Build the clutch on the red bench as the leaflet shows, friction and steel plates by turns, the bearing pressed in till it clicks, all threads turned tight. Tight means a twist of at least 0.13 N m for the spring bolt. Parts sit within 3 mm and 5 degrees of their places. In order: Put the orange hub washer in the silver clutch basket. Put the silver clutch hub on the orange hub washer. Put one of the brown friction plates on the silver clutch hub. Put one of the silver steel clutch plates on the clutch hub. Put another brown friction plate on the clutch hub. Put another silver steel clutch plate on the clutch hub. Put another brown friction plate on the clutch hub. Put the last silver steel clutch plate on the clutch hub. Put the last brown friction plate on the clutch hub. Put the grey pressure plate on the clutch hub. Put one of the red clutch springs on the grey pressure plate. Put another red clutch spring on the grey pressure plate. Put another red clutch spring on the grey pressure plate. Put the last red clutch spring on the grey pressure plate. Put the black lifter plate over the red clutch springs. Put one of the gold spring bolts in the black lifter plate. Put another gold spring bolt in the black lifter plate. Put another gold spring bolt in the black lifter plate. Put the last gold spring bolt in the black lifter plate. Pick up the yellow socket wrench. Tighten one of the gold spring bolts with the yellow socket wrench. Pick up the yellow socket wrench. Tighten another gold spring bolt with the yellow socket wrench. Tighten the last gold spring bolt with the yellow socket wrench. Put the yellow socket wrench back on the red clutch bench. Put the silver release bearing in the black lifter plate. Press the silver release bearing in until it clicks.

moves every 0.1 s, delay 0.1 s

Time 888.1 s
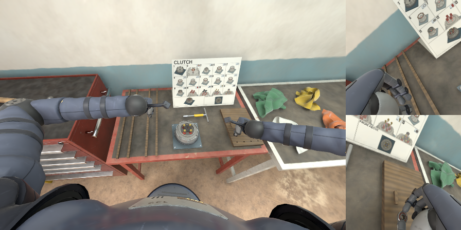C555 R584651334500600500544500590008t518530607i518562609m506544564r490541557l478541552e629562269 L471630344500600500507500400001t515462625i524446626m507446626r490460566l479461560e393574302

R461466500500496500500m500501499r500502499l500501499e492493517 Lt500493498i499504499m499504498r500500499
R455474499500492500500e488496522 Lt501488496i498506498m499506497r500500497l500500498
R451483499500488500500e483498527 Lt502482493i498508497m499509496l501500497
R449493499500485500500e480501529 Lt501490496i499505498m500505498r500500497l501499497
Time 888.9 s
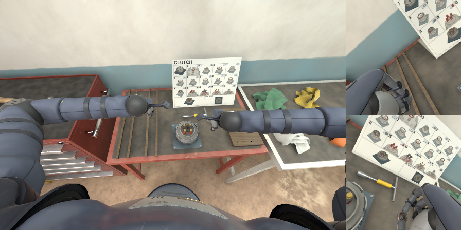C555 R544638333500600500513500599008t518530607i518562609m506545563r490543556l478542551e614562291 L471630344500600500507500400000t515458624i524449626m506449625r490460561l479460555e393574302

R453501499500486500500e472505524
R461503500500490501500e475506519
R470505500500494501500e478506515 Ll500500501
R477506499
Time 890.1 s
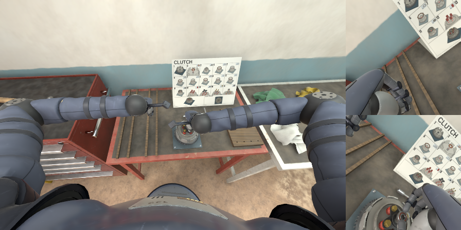C555 R519641333500600500493500600008t518530607i518562609m506545563r490543556l478542551e598567302 L471630344500600500507500400000t515458624i523449625m506449625r490459560l478459555e393574302

R500503500 Lt500496499
R501506499501500500500
R501507499
R500505500
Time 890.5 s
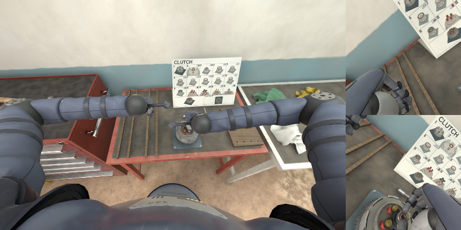C555 R520643332500600501493499600008t518530607i518562609m506545563r490543556l478542551e598568302 L471630344500600500507500400000t515458624i523449625m506450625r490459560l478459555e393574302

R500504500
R500504499
hold
hold
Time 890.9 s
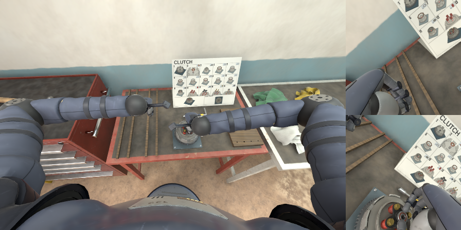C555 R520645332500600501493499600008t518530607i518562609m506545563r490543556l478542551e598569302 L471630344500600500507500400000t515458624i523449625m506450625r490459560l478459555e393574302

hold
Rt500503498i501496498
Rt501500500i500499500
Rt500498500i500502500
Rt500497501i500503500
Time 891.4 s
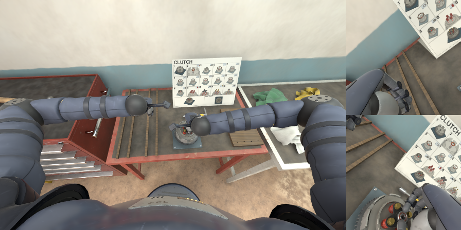C555 R520645332500600501493499600009t518530607i518562609m506545563r490543556l478542551e598569302 L471630344500600500507500400000t515458624i523449625m506450625r490459560l478459555e393574302

Rt499495500i499505500
Rt499495500i499507500m500499505r500498504l500498504
Rt499497499i499505499m500498507r500499503l500499503
Rm500498507r500498507l501498506
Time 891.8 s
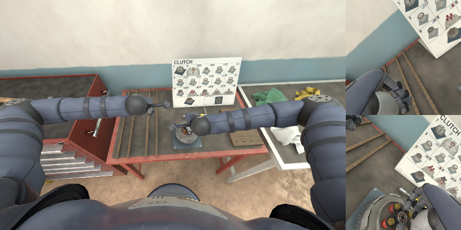C555 R520645332500600501493499600017t517524607i517569608m506544567r490542559l478540553e598569302 L471630344500600500507500400000t515458624i523449625m506450625r490459560l478459555e393574302

Rm500500506r500500504l501500503
Rm500500505r500500504l500500503
Rr500500502l500500502
Rr500500502
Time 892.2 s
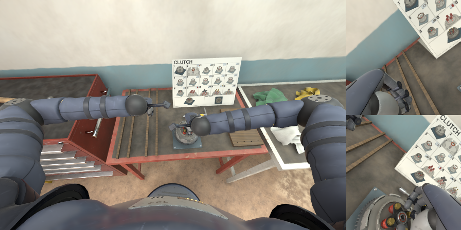C555 R520645332500600501493499600017t517524607i517570608m506543574r490541564l478540557e598569302 L471630344500600500507500400000t515458624i523449625m506450625r490459560l478459555e393574302

R502494501500499501500
R504483502500498502500r500499501l500500501
R513478506500495503500r500499501e522481490 L506500498
R526481512500490506500r500499501e537476478 L516500496
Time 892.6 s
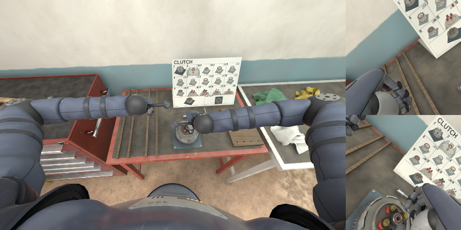C555 R522639334498600501489499599018t517524607i517570608m506543574r490540565l478540559e603565300 L472630343500600500507500400000t515458624i523449625m506450625r490459560l478459555e394574303

R536486516499486508500l501499501e545475468 L528501493
R539489517499485509500e542477465 L539502491
R539490517500484510500 L545502489
R537490517500484510500 L546502488
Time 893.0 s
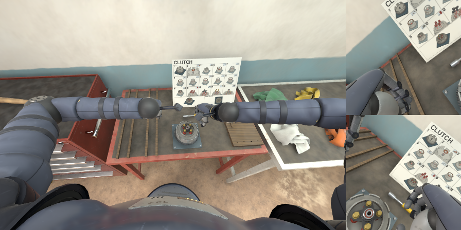C555 R537634341485599498468497595018t517524607i517570608m506543574r490540566l479539560e619556286 L486631340500600500507500400000t515458624i523449625m506450625r490459560l478459555e407579310

R531490515500487508500 L540502490e540508515
R522492511500491506500 L528501493
R515495507500493504500 L519500495
R513496507500494503500e497479502 L516501495
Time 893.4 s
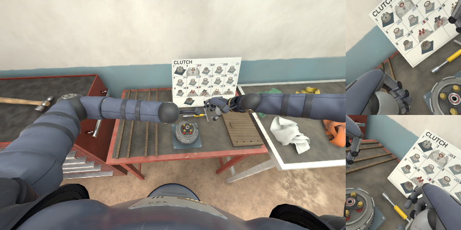C555 R547631345476597495455493589018t517524607i517570608m506543574r490540566l479539560e623546282 L500631336500600500507500400000t515458624i523449625m506450625r490459560l478459555e420582315

R514496508500495503500e499491500 L516501496
R515496508500495503500e507508491 L518501496
R518496508500493504500 L522501494
R521495509499491506500 L526501493
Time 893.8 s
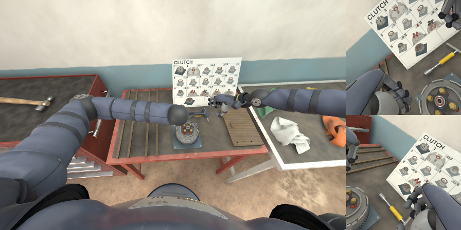C555 R554629349473596493448491585018t517524607i517570608m506543574r490540566l479539560e625548278 L508632334500600500507500400000t515458624i523449625m506450625r490459560l478459555e429583316

R522494510499490506500 L528501493
R520494509500491506500 L524501494
R516495507501493505500 L519501495
R509497504 L510500497
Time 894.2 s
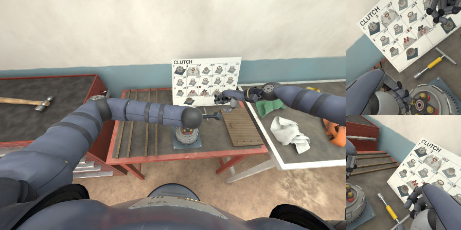C555 R562626353465593489439486578018t517524607i517570608m506543574r490540566l479539560e627558274 L518632332500600500507500400000t515458624i523449625m506450625r490459560l478459555e439585316

R502499501500498500500 L503500499
R499500500500499500500
R499500500 L499500500
hold
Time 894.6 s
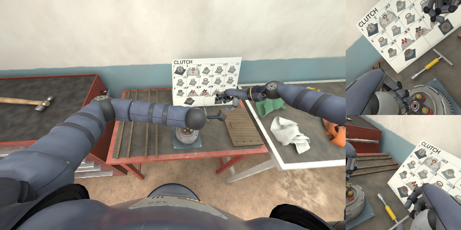C555 R562626353465593488437486577018t517524607i517570608m506543574r490540566l479539560e628559274 L519632332500600500507500400000t515458624i523449625m506450625r490459560l478459555e441586316

hold
hold
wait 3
R501500499 L500509500e500500500
L501517500
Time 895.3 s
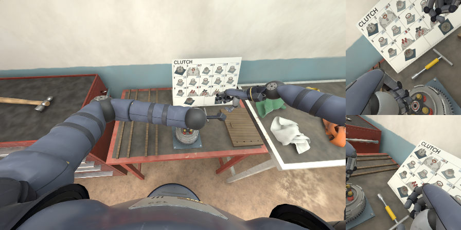C555 R562626353465593488437486577018t517524607i517570608m506543574r490540566l479539560e628559274 L519632332500600500507500400000t515458624i523449625m506450625r490459560l478459555e440586316

R500500500 L501517501
L500512501
L500509500
L500507500
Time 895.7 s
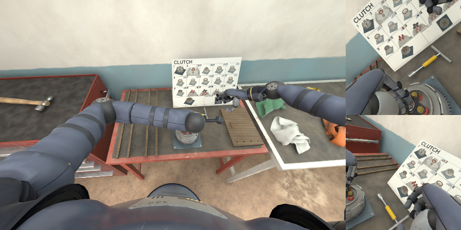C555 R563626353465593488437486577018t517524607i517570608m506543574r490540566l479539560e627559274 L519639332500600500507500400000t515458624i523449625m506450625r490459560l478459555e440588315

L500506500
L499508500t502486495i499507497m499506497
L499510500t503476489i497511495m499511494r500499499l500500499
L499512500t504472486i496513494m499512493r500499498l500500498
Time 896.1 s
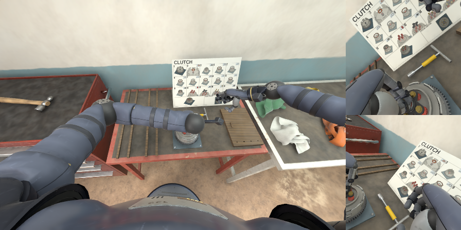C555 R563626353465593489437486577018t517524607i517570608m506543574r490540566l479539560e628559275 L520640333500600501507501400000t515458624i524450625m506451624r490459560l478459555e441589316

L499515499t503473487r500499497l500499498
L499516499l500499498
L497516499r500499498l500499498
Li499514494
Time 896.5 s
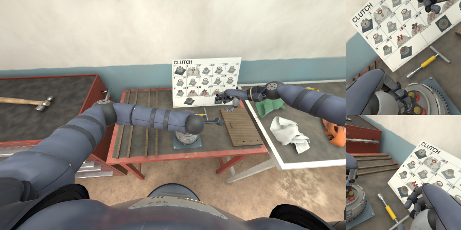C555 R563626353465593489437486577018t517524607i517570608m506543574r490540566l479539560e627559275 L520640333501600502507501400000t513455623i520450625m503452623r490458557l478458552e441589316

hold
hold
L496508499
L496500499t504486494i501507497m502502498r500501502l501501501
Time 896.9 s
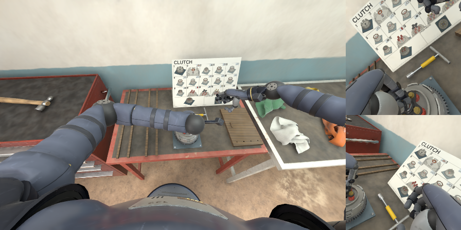C555 R563626353465593489437486577018t517524607i517570608m506543574r490540566l479539560e627559275 L520640333501600501507501400000t513455623i520450625m503452623r490457556l478458551e441589316

L496491500t502509500i503488501m502488501r500503504l500501503e499493503
L496481500t502524501i503479500m501478501r500502508l500502504e499488505
L494472499t500525501m501481501l501502506e496486506
L488470498t500518501i501486499m501485501
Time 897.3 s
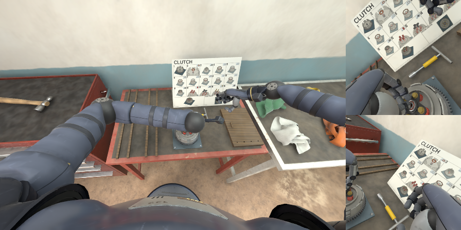C555 R563626353465593488437486577018t517524607i517570608m506543574r490540566l479539560e628559274 L519635332500600500507500400018t515469624i524435626m505436624r490460563l478460555e440585316

L474477500i500494500r500500502l501501504
L459486501l500500502
L451490500e452490494
L450491499e450488491
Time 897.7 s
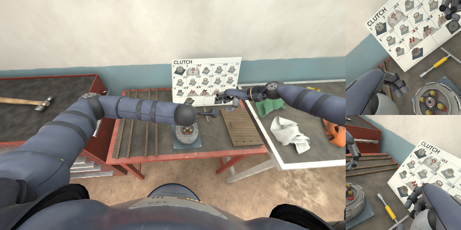C555 R562626353465593488437486577018t517524607i517570608m506543574r490540566l479539560e627559274 L506626332500600500507500400040t515481624i524426625m506426625r490460566l479461560e424581316

L451492500e450488487
L452492501e450488483
L454492501e452487480
L457492499e456486478
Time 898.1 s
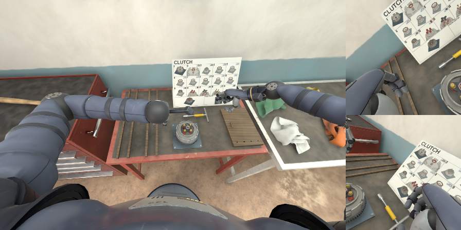C555 R563626353465593488437486577018t517524607i517570608m506543574r490540566l479539560e627559274 L485622332500600500507500400040t515481624i524426626m506426625r490460566l479461560e403576309

L465494498
L476496498
L488498498
hold
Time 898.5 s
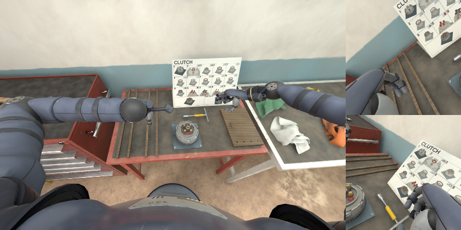C555 R563626353465593489437486577018t517524607i517570608m506543574r490540566l479539560e628559274 L472620331500600500507500400040t515481624i524426626m506426625r490460566l479461560e392572302

hold
hold
hold
hold
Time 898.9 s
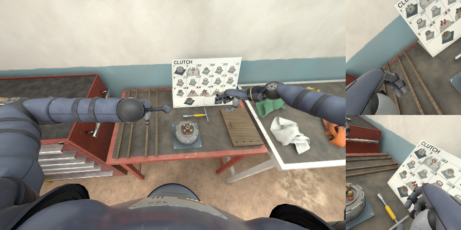C555 R563626353465593488437486577018t517524607i517570608m506543574r490540566l479539560e627559274 L472620331500600500507500400040t515481624i524426626m506426625r490460566l479461560e392572302

hold
hold
hold
hold
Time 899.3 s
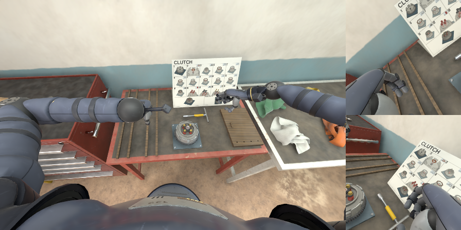C555 R563626353465593488437486577018t517524607i517570608m506543574r490540566l479539560e627559274 L472620331500600500507500400040t515481624i524426626m506426625r490460566l479461560e392572302

hold
hold
hold
hold
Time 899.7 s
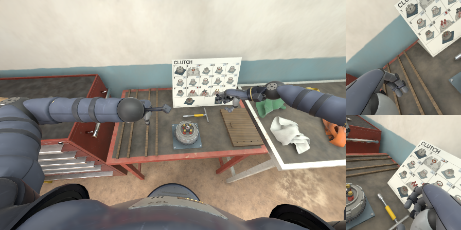C555 R563626353465593489437486577018t517524607i517570608m506543574r490540566l479539560e628559274 L472620331500600500507500400040t515481624i524426626m506426625r490460566l479461560e392572302

done
